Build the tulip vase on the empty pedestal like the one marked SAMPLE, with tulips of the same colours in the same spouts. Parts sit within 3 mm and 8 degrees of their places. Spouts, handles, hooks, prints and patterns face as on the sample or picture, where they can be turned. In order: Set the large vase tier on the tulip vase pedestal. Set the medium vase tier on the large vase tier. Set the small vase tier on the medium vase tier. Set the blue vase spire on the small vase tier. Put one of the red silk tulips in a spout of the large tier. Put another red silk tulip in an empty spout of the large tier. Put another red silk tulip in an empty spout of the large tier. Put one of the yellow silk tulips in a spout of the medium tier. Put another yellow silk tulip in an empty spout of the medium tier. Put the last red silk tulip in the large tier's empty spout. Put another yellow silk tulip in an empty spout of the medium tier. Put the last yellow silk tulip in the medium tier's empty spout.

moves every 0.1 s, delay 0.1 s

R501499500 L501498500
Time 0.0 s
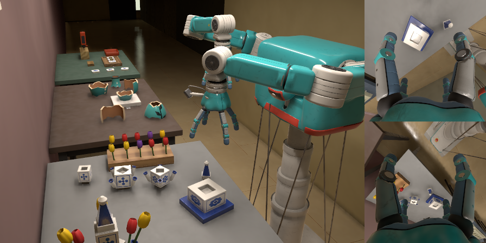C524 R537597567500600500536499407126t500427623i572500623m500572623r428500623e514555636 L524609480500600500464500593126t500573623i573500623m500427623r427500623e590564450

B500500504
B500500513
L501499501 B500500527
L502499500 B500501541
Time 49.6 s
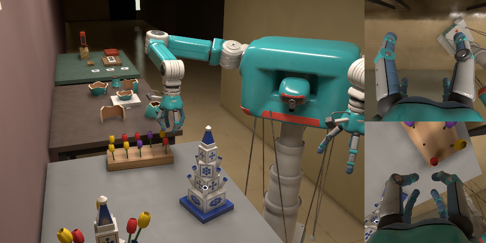C524 R486633537498600497593503538038t500474623i526500624m500526623r473500624e473567610 L607609441500600500411500545126t500573623i573500623m500427623r427500623e676564463

R493516509
R499509502
R501502500
hold
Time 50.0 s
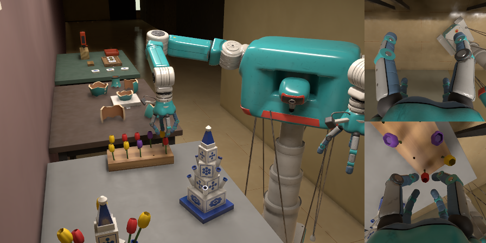C524 R483638540500600500594500534038t500474623i526500624m500526623r473500624e473568611 L607609441500600500411500545126t500573623i573500623m500427623r427500623e676564463

hold
R501505501501500500500t500505500i494500500m500495500r506500500
R501512500
R501517500t500505500i494500500m500495500r507500500
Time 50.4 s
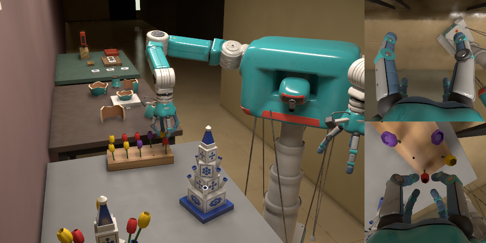C524 R483641540500600501594500535032t500478623i523500624m500523623r477500624e473570610 L608609441500600500411500545126t500573623i573500623m500427623r427500623e676564463

R500518501t500505500i494500499m500494500r507500499e499504497
R500513501t500505500i494500499m500494500r507500499
R500505500t500505500i494500500m500494500r506500500
Rt500505500i495500500m500494500r505500500
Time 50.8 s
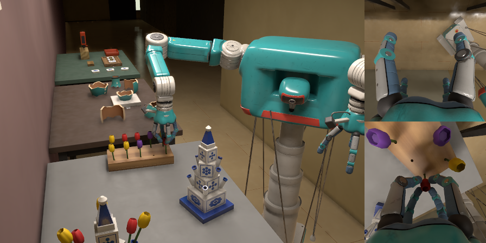C524 R483647540500600501594500534020t500483623i517500623m500517624r484500623e473571609 L608609441500600500411500545126t500573623i573500623m500427623r427500623e676564463

R501499501t500505500i501500500m500499500r500500499
Rt500503498i495500497m500494497r505500497
hold
hold
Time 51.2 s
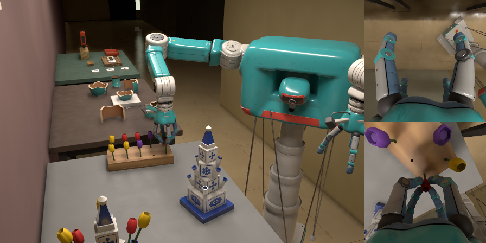C524 R483647540500600501594500534018t500485623i516500623m500516623r485500623e473571609 L607609441500600500411500545126t500573623i573500623m500427623r427500623e676564463

Rm500496498
R500497501
R500494501
R500488500
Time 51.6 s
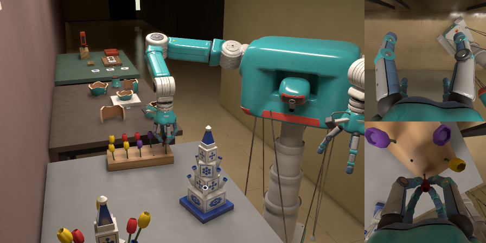C524 R483646541500600501594500534018t500485623i515500623m500516623r485500623e473571609 L607609441500600500411500545126t500573623i573500623m500427623r427500623e676564463

R501482500
R507478495500501501500
R517478488500502503500
R528480478500503504500
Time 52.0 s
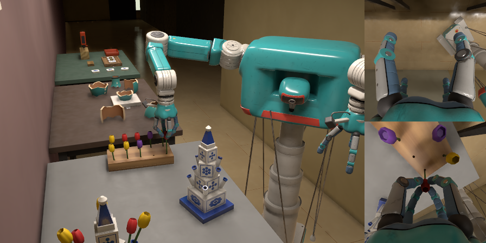C524 R487639538498600501594502533017t500485623i515500623m500516623r485500623e473569607 L607609441500600500411500545126t500573623i573500623m500427623r427500623e676564463

R536482470500503506500
R540484466500504506500
R541485466500504506500
R541484466500504506500e512501443
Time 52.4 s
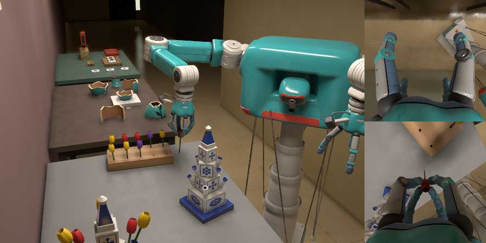C524 R503632524490599501595509528017t500485623i515500623m500516623r485500623e474571588 L607609441500600500411500545126t500573623i573500623m500427623r427500623e676564463

R542484466500504507500e517497442
R542484466500504507500
R541484466500504506500
R540485465500504506500
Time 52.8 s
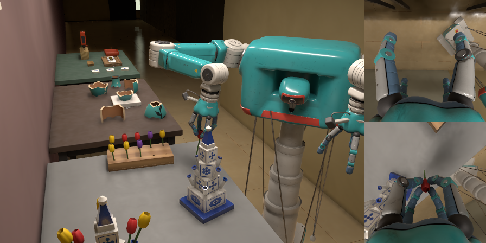C524 R520625509480598502596519523017t500485623i515500623m500516623r485500623e483570563 L607609441500600500411500545126t500573623i573500623m500427623r427500623e676564463

R539486464500504506500e537490450
R538486462500503506500e543482453
R535487459500504507500e547483457
R529489455500504507500e550492460
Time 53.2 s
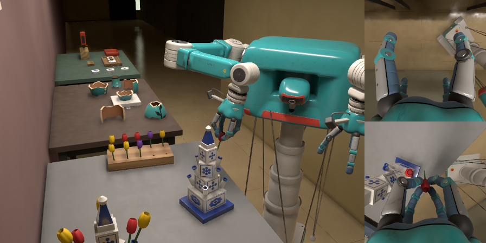C524 R536620493471596504594528517017t500485623i515500623m500516623r485500623e501564543 L608609441500600500411500545126t500573623i573500623m500427623r427500623e676564463

R523493452500504506500e551499465
R516496451500504506500e553501470
R510499452500503506500
R505501460500502505500
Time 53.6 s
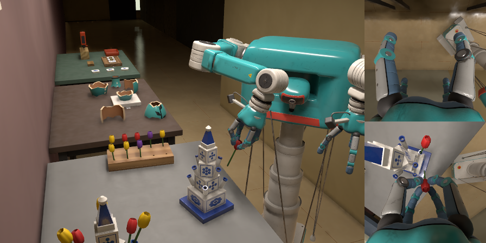C524 R544619472462592507592537512017t500485623i515500623m500516623r485500623e525565529 L607609441500600500411500545126t500573623i573500623m500427623r427500623e676564463

R501504474499502503500
R498504488
R498502496
hold
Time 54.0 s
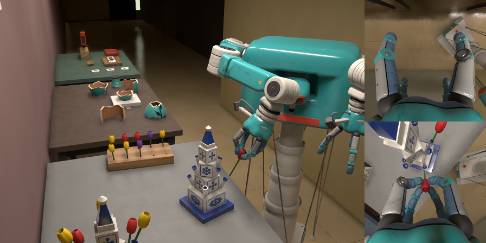C524 R544620465460591508591539510017t500485623i515500623m500516623r485500623e534567526 L607609441500600500411500545126t500573623i573500623m500427623r427500623e676564463

hold
hold
R497499503501501501500
R496500505503502501500
R496503504
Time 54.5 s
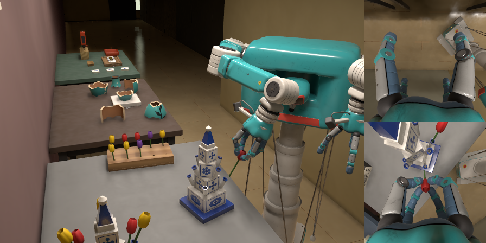C524 R543620465459591509591540510017t500485623i515500623m500516623r485500623e534568526 L607609441500600500411500545126t500573623i573500623m500427623r427500623e676564463

R497506502501500501500
R496509501
R496510502
R495511502
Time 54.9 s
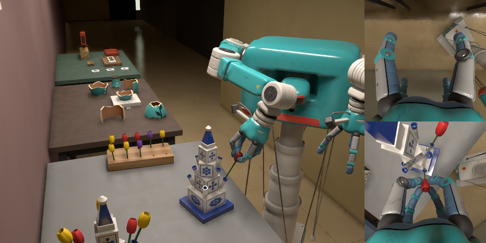C524 R541624466458590511591541510017t500485623i515500623m500516623r485500623e533570526 L607609441500600500411500545126t500573623i573500623m500427623r427500623e676564463

R494510502
R495509501i497500499m500495498r504500499
R497507501
hold
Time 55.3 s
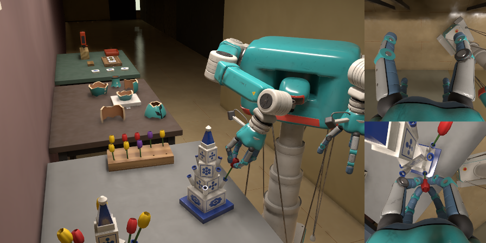C524 R539629466459590511591540510017t500485623i515500623m500516623r485500623e532573526 L607609441500600500411500545126t500573623i573500623m500427623r427500623e676564463

hold
R500498501
hold
Rt500502499i497500499m500496498r503500499
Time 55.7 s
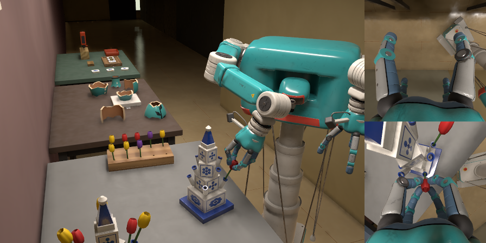C524 R539629466459590511591540510017t500485623i515500623m500516623r485500623e531573527 L607609441500600500411500545126t500573623i573500623m500427623r427500623e676564463

R500499501t500501500i499500500m500499500r501500500
Rt500499500i501500500m500501500r499500500
Rt500498500i502500500m500502500r498500500
R502497501t500496500i504500500m500503500r497500500
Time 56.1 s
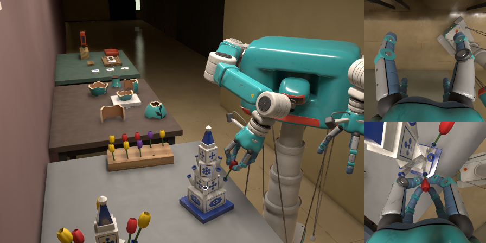C524 R538630466459590511591540510020t500484623i517500623m500517623r484500623e531573527 L607609441500600500411500545126t500573623i573500623m500427623r427500623e676564463

R504491500t500495500i505500500m500504500r495500500
R506485501t500492500i508500500m500508500r491500500
R503482507499501499500i507500500r492500500
R498482517499502498500
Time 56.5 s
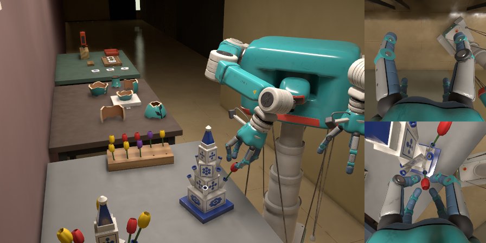C524 R540625467459591510591540510034t500476623i523500623m500523623r477500623e530570527 L608609441500600500411500545126t500573623i573500623m500427623r427500623e676564463

R489485531498504497500t500498500m500503500e459484516
R482488543498505496500e448480525
R476491549498506496500e446480532
R472493549498506495500e448485537
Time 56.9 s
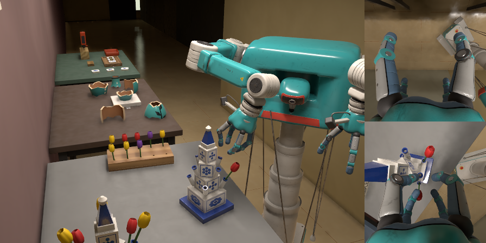C524 R533620483464593510593536502038t500474623i526500623m500526623r474500623e510562537 L607609441500600500411500545126t500573623i573500623m500427623r427500623e676564463

R468496546498507495500e451493540
R464498543498507495500e455497543
R460501540497507495500e459499546
R458503538497506495500e463500549
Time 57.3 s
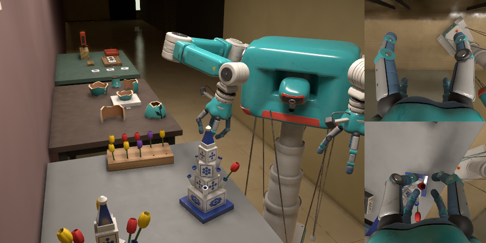C524 R518620501473596509596528492039t500474623i526500623m500526623r474500623e491560555 L607609441500600500411500545126t500573623i573500623m500427623r427500623e676564463

R456504535498506495500
R455505532498506496500
R454506531498506496500
R454506530498506496500
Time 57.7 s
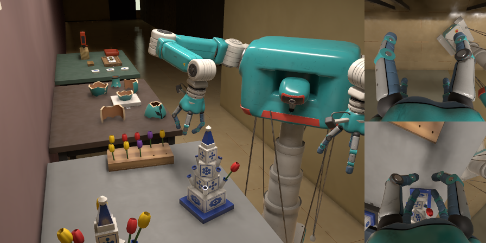C524 R498623515480598508596521482039t500474623i526500623m500526623r474500623e479561576 L607609441500600500411500545126t500573623i573500623m500427623r427500623e676564463

R453506530498506495500
R453507530497506495500
R453507530497506496500
R454507529498506496500
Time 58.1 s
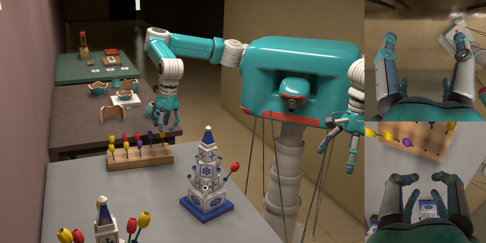C524 R478626527488599506595513473039t500474623i526500623m500526623r474500623e474563595 L607609441500600500411500545126t500573623i573500623m500427623r427500623e676564463

R454506529498506496500
R454506530497506496500
R454507530497506495500
R454508529497506495500
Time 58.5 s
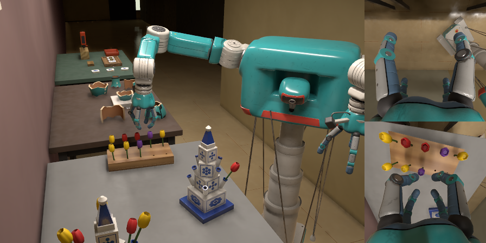C524 R458630539495600503593506464039t500474623i526500623m500526623r474500623e474563608 L607609441500600500411500545126t500573623i573500623m500427623r427500623e676564463

R459511526498505496500
R466514522498504497500
R480516514499503498500
R492515506
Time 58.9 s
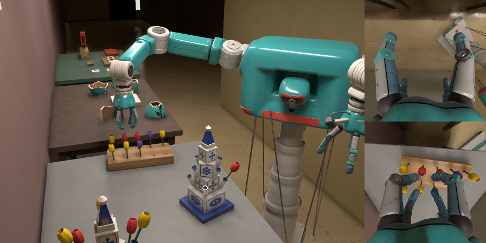C524 R443636548500600500591500458039t500474623i526500623m500526623r474500623e474566612 L607609441500600500411500545126t500573623i573500623m500427623r427500623e676564463

R499509501
hold
hold
hold
hold
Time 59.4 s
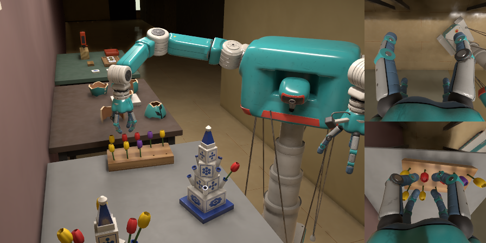C524 R443638548500600500591500458039t500474623i526500623m500526623r474500623e473567612 L607609441500600500411500545126t500573623i573500623m500427623r427500623e676564463

R500505499t500504500i496500500m500495500r505500500
R500512498t500505500
R500519499i495500500m500495500r506500500e499504494
R499520501t500505500i495500500m500494500r506500500
